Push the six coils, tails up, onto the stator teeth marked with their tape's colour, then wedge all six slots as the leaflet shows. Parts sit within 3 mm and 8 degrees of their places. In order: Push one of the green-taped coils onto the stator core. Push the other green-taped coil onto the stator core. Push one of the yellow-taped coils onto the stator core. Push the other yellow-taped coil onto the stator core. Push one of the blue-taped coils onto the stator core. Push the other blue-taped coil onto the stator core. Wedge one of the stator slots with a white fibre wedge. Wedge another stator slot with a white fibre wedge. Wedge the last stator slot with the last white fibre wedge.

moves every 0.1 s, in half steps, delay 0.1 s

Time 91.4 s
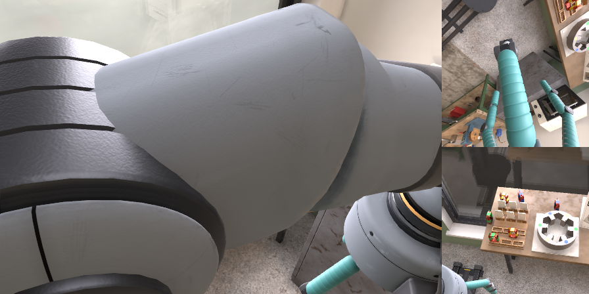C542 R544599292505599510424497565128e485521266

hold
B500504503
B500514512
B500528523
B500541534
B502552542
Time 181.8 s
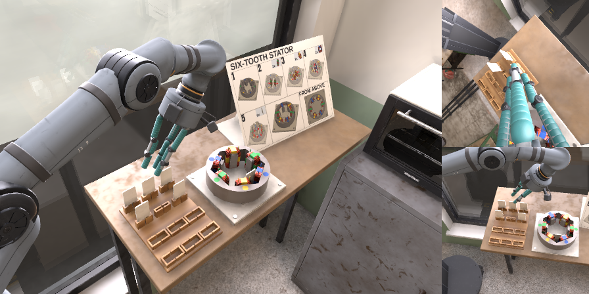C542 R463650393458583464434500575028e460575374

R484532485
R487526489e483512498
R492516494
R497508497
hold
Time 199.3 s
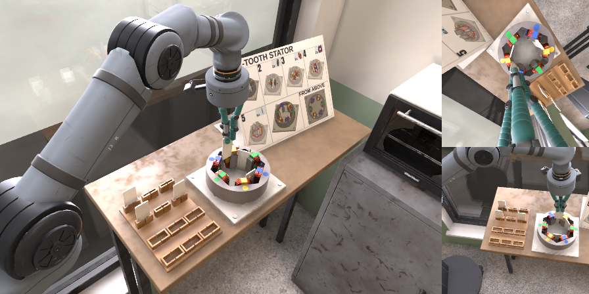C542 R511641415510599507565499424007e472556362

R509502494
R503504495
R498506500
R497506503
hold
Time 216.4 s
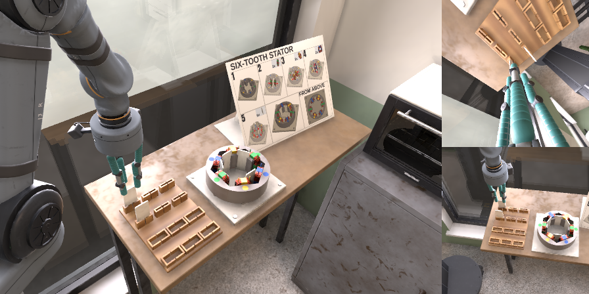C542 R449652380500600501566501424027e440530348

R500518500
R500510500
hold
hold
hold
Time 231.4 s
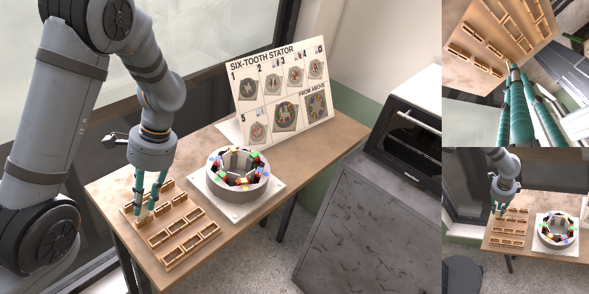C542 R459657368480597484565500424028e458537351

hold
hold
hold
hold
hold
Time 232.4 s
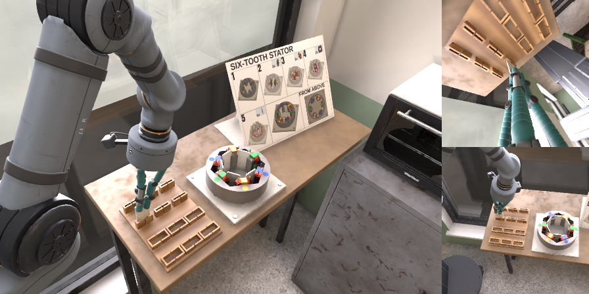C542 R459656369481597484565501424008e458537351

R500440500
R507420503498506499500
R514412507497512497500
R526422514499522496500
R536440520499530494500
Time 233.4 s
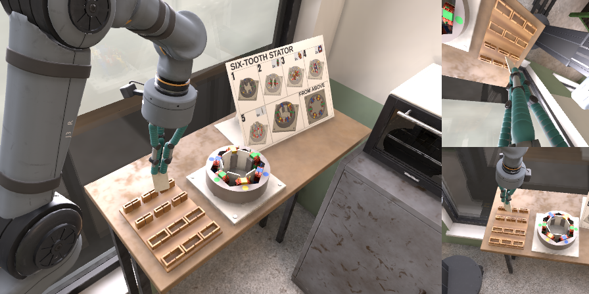C542 R471631375483598491535497406007e456530339

R543500525503536493500
R543500525503536493500
R543500525503536495500
R543500527503538495500
R543500525503536495500
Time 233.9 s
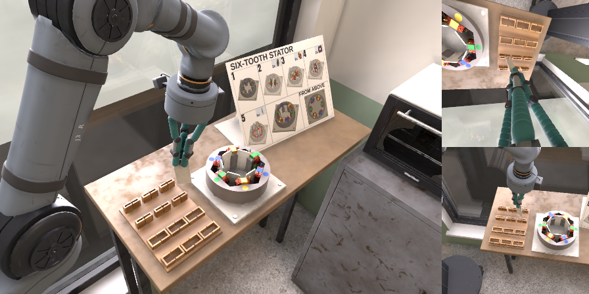C542 R483631382486599497502498400007e461533342

R543500525503536497500
R541500525503536497500
R543500525503536497500
R542500523503536497500
R542500523504536499500
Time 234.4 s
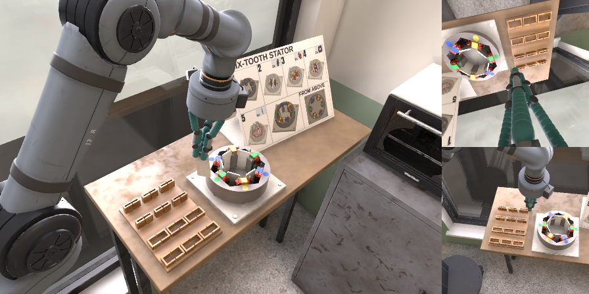C542 R494631389488599504468500405007e467537345

R543500525504536499500
R543500525504536499500
R543500525506536499500
R541500525506536501500
R541500525504536501500
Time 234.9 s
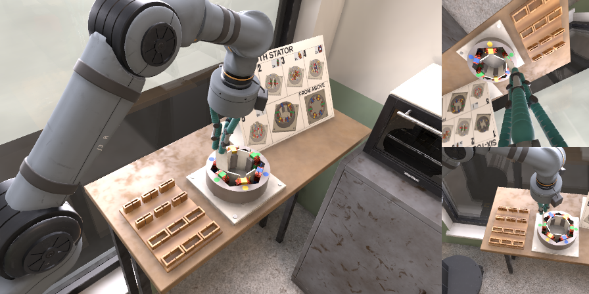C542 R506631395491599511438503422007e473542347

R543500525504536501500
R543500525507536503500
R543500525507536503500
R543500525505536503500
R543500525505536503500
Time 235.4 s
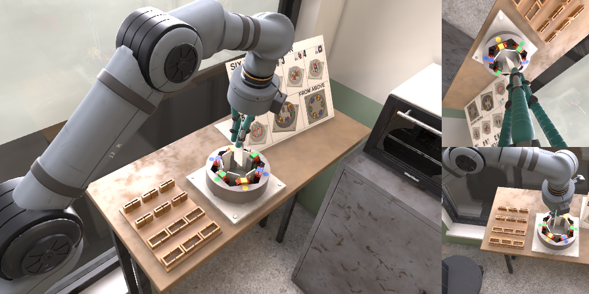C542 R517631401493598518415504447007e480549349

R541504525507536504500
R538518524507532504500
R536530520505528503500
R524530515504520501500
R512522509502510500500
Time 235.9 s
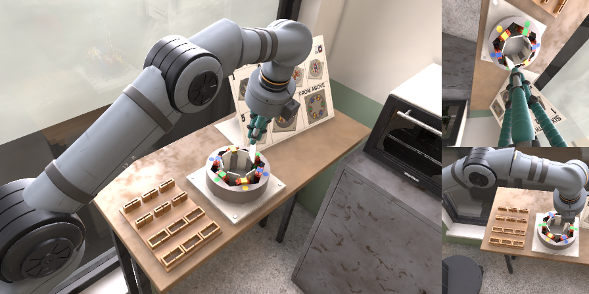C542 R528634407495597524403501476007e487559352

R503510503502504500500
hold
hold
hold
hold
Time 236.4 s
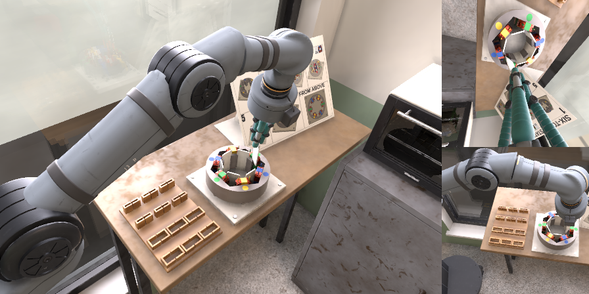C542 R530637409496597526402501481007e487561352

R501506498
R501512498
R501514498
R500510500
R502506501
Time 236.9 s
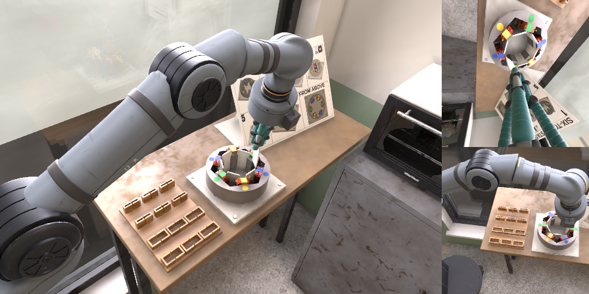C542 R530640408496597526402501481007e488561352

R502504501
R506502501
R509502502
R506502499
R499502496
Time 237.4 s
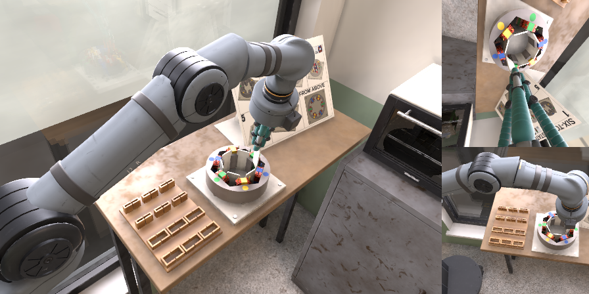C542 R531640409496597525402501481007e489563352

R493502496
R491502498
R496504499
R502508501
hold
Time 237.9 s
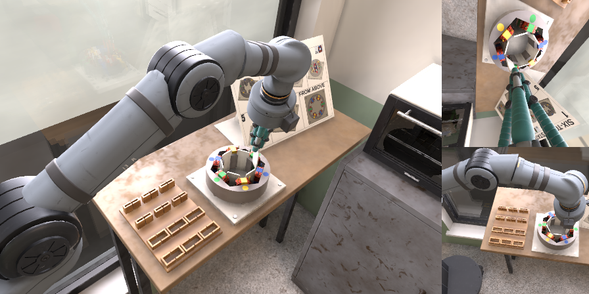C542 R530641408497597526402502481007e487561352

hold
R502500500500500500500
hold
hold
R500502500
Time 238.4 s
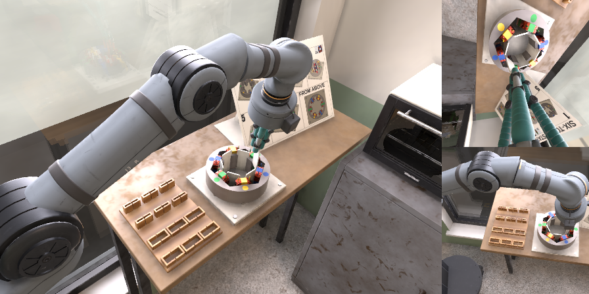C542 R530642408496597525402501481007e488562353

R500506500
R500518500
R502530500
R502540500
R502546500
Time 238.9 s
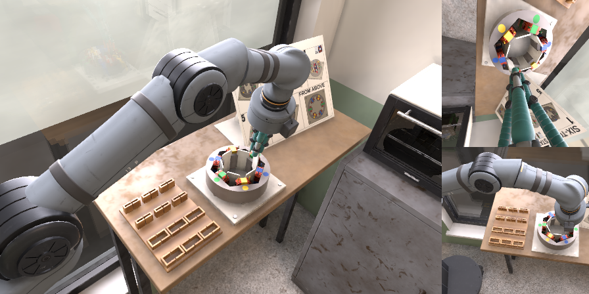C542 R530647408496597525402501481007e488564353

R500542498
R500534500
R502522500
R502510500
hold
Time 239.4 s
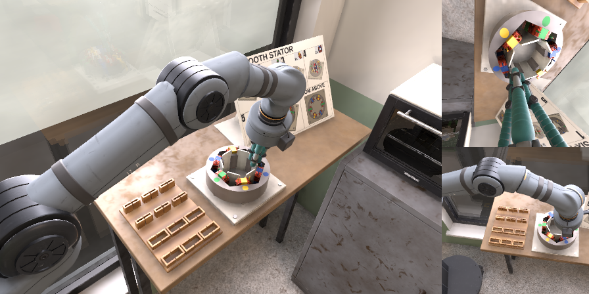C542 R530655408496597525402501481007e489568354

hold
R500504500500500500511
hold
hold
hold
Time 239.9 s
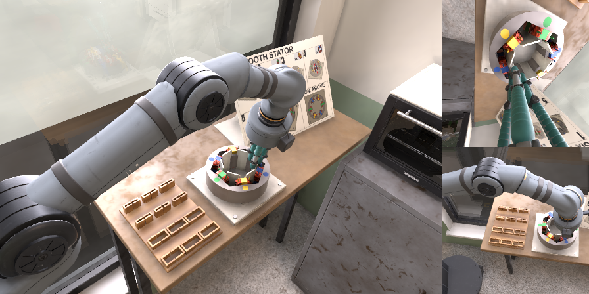C542 R530656408496597525402501481017e489568354

R498496500
R498492500
R500478500500500500540
R500458500500500500540
R498434499500500498540
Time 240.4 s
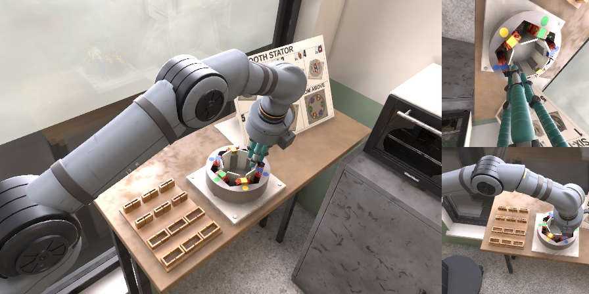C542 R530653408496597525402501481020e489567354

R491414498499500496540
R476408493500500490540
R456412488502502481540
R443428485502504475540
R437448486500504473540
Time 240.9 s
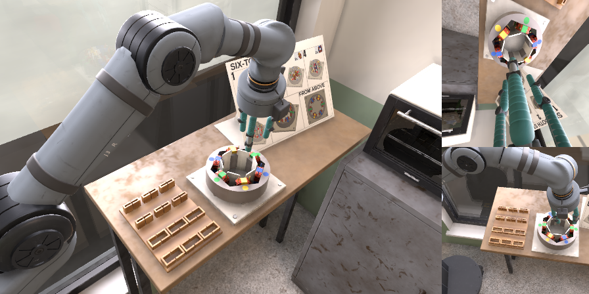C542 R524630406507596527402512482062e478549350

R450472487499502478534
R471490492499502486500
R491500496
R500502498498500499500
hold
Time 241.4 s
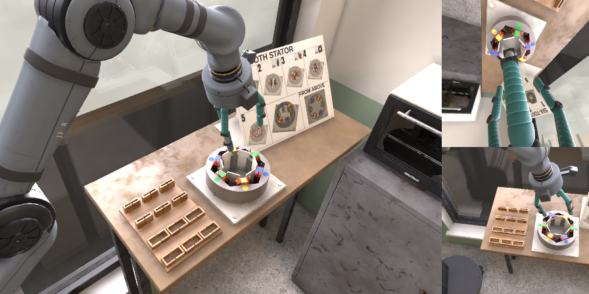C542 R515625404521594527405526485100e459536346

hold
R498500500
hold
hold
hold
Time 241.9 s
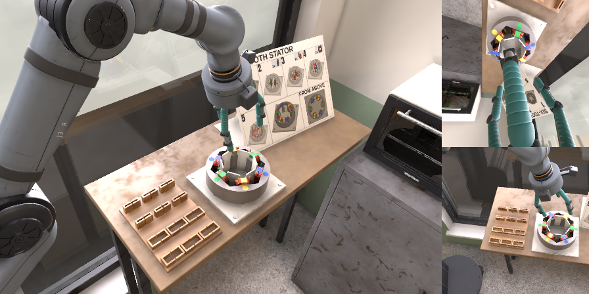C542 R515625404521594527405526484100e459536346

hold
hold
hold
hold
hold
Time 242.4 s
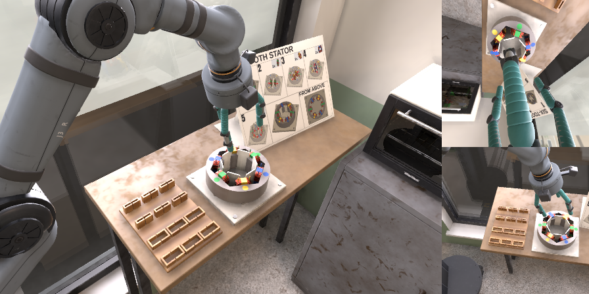C542 R515625404521594527405526484100e459536346

done
